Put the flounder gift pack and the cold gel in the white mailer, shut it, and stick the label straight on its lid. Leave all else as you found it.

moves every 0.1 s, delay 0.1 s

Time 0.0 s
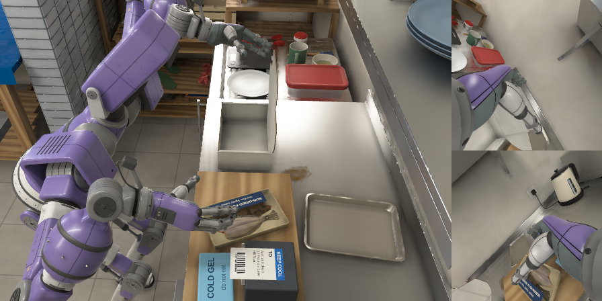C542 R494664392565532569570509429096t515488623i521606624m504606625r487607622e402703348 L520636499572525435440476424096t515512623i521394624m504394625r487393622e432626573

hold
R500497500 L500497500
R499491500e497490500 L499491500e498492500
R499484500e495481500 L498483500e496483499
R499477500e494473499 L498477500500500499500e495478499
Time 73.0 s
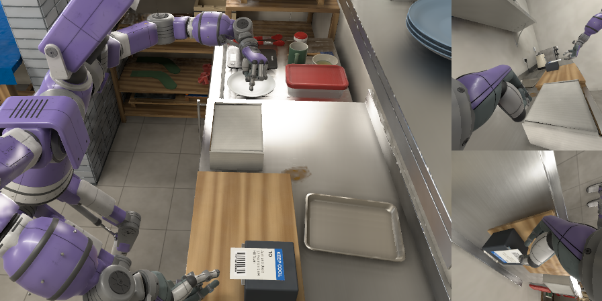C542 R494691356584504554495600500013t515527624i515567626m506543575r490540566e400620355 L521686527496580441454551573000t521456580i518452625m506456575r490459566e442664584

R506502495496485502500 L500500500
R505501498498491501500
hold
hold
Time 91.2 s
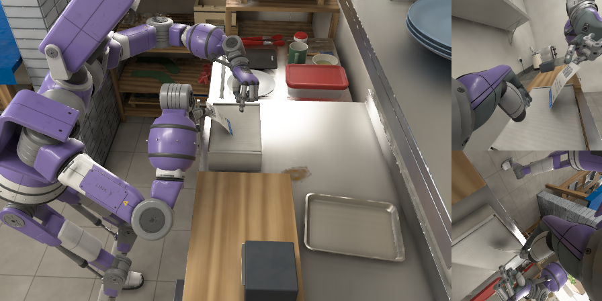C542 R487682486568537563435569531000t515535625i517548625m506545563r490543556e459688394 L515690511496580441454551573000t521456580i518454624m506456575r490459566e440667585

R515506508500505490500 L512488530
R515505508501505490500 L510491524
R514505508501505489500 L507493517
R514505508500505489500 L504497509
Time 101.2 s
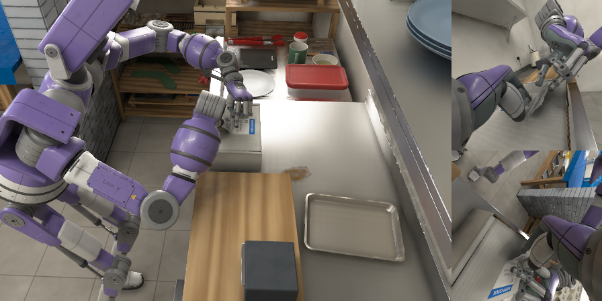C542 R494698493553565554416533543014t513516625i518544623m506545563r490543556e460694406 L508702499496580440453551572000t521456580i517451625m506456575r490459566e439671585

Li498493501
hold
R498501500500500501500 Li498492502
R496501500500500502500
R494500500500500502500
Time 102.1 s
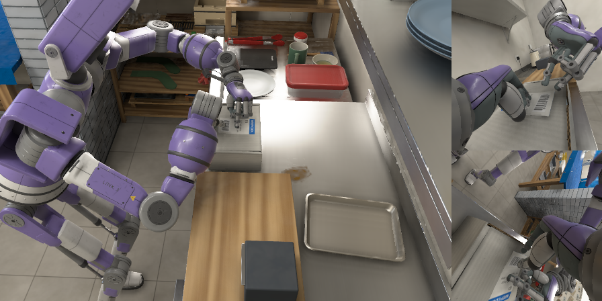C542 R489698493551567554415531543014t513516625i518544623m506545563r490543556e459695405 L508702499496580440453551572000t521456580i517449626m506456575r490459566e439671585

hold
Li499498500
hold
R500498500t502517499i498511503m500499508r500498507 L500502500
R497487498t502512499i496525503 L495495500i499498500
R493476494t502503499i497527502m500500507 L489488500
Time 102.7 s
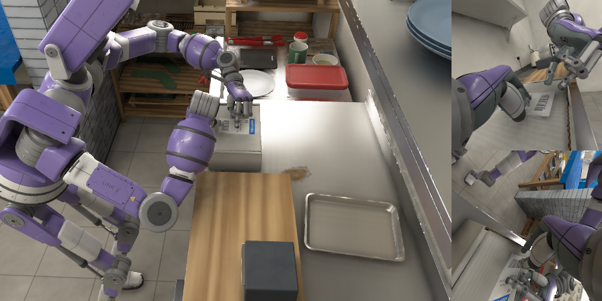C542 R488697493551567554415530543007t514524625i517548625m506544567r490541560e459694405 L508702498496580440453551572000t521456580i517449625m506456575r490459566e439671585

R490471483t501489500i499524499m500500505r500499505 L483490502i500499500
R488471472t500489500i500514499 L479497504i500501500
R488472467 L484504503
R489472467 L491508502
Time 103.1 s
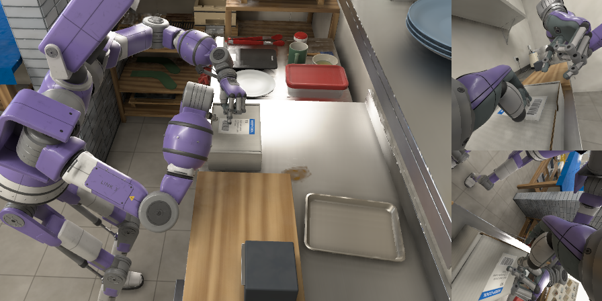C542 R483683482551567554415531543029t515517624i515577625m506544574r490540566e460689398 L500699500496580441453551572000t521456580i517452625m506456575r490459566e433669589

R492477474500500501500 L497510501
R494483480 L499509500
R496491489 L500506500
hold
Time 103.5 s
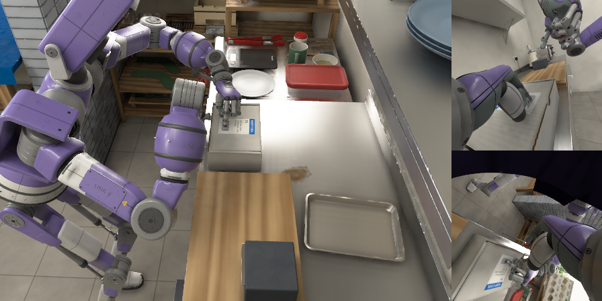C542 R480676474551567554415530543030t515516624i515577625m506544574r490540566e459685393 L499702500496580440453551572000t521456580i517451625m506456575r490459566e432670589

Li500501500
L501503500
L506496499i500502499
L512490499
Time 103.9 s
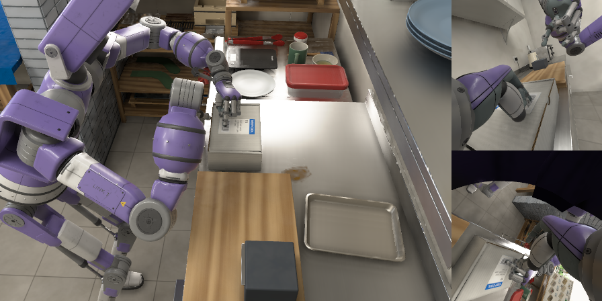C542 R480676474551567554415530543030t515516624i515577625m506544574r490540566e459685393 L499702500496580440453551572000t521456580i517452625m506456575r490459566e433670589

L521489499i500499500
L527493499i500499501e520499488
L531497498e523500485
L530501498500500500500i500498501
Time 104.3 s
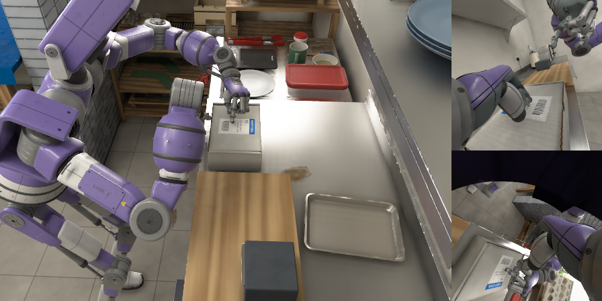C542 R480676474551567554415530543030t515516624i515577625m506544574r490540566e460685393 L509698500496580441453551572000t521456580i518454624m506456575r490459566e441670584

L523505499
L516507500
L508508500
L502509500
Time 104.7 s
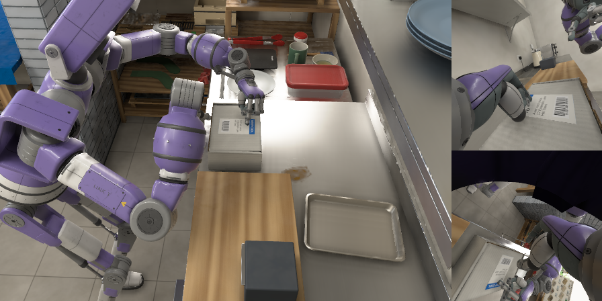C542 R480676474551567554415530543030t515516624i515577625m506544574r490540566e460685393 L518701499496580440453551572000t521456580i518452624m506456575r490459566e446672579

L500506500
Li499500500
hold
R501500500
hold
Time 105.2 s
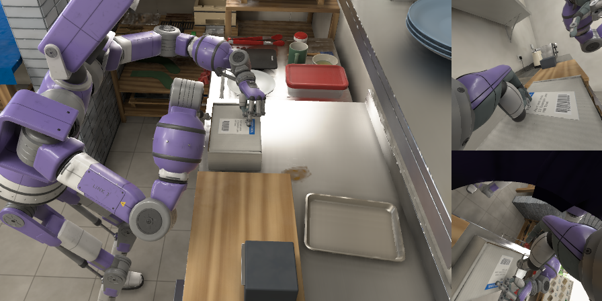C542 R480675474551567554415530543030t515516624i515577625m506544574r490540566e459685393 L518701499496580440454552572000t521456580i517452625m506456575r490459566e446673579

hold
hold
hold
R502500500
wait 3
L500492500
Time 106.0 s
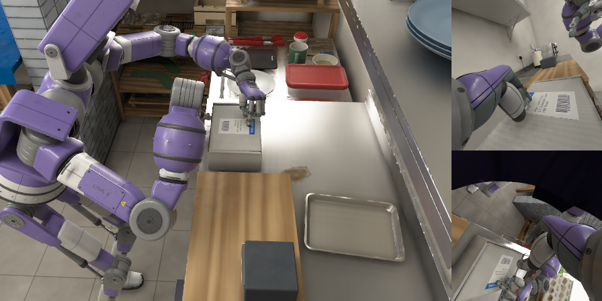C542 R480675474551567554415530543030t515516624i515577625m506544574r490540566e460685393 L518701499496580440454552572000t521456580i517452625m506456575r490459566e446673579

L500480502
R500500500 L497471514
L494471529e488483513
L492475541
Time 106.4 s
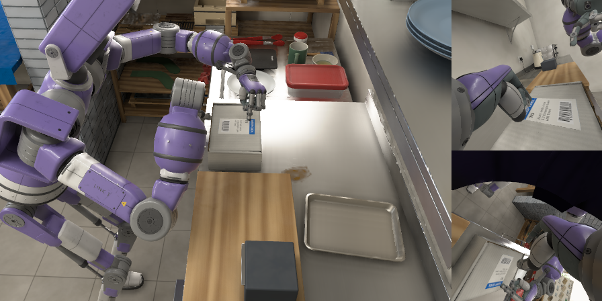C542 R480676474551567554415530543030t515516624i515577625m506544574r490540566e460685393 L517692503496580441453551572000t521456580i517452625m506456575r490459566e443668583

L491480548
L491484548
L491483548
L491484546
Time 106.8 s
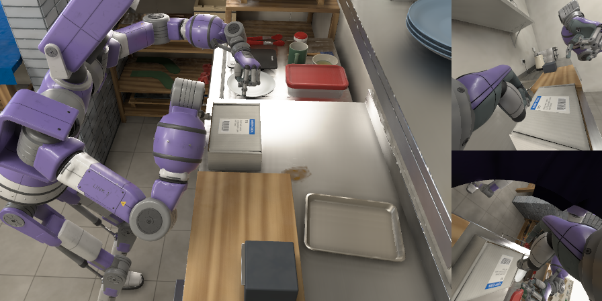C542 R480676474551567554415530543030t515516624i515577625m506544574r490540566e459685393 L513684524496580440453551572000t521456580i517452625m506456575r490459566e435664589

L492486542e489491507
L493488534e494492505
L495492524e496495503
L498496512
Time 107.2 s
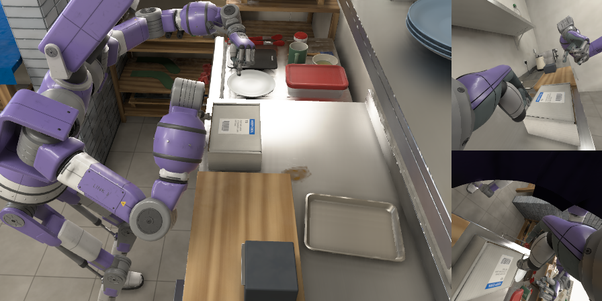C542 R480676474551567554415530543030t515516624i515577625m506544574r490540566e460685393 L509677541496580440454551572000t521456580i517452625m506456575r490459566e431661591

hold
hold
hold
hold
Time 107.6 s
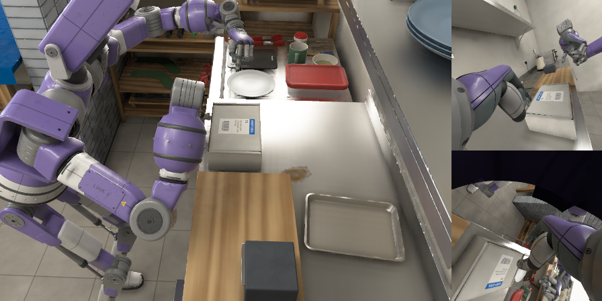C542 R480675474551567554415530543030t515516624i515577625m506544574r490540566e460685393 L509677542496580440453551572000t521456580i517452625m506456575r490459566e431661591

hold
hold
hold
hold
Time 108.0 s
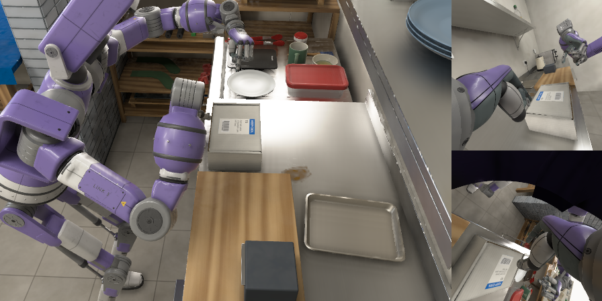C542 R480676474551567554415530543030t515516624i515577625m506544574r490540566e460685393 L509677542496580441453551572000t521456580i517452625m506456575r490459566e431661591

hold
hold
hold
hold
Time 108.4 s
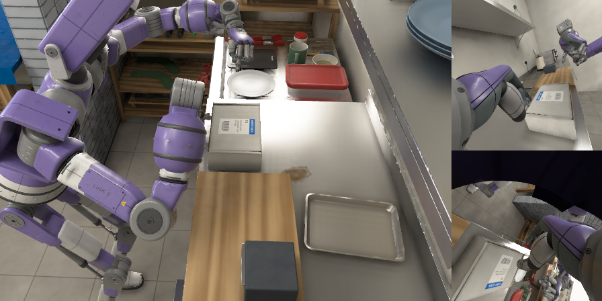C542 R480676474551567554415530543030t515516624i515577625m506544574r490540566e460685393 L509677542496580441453551572000t521456580i517452625m506456575r490459566e431661591

done
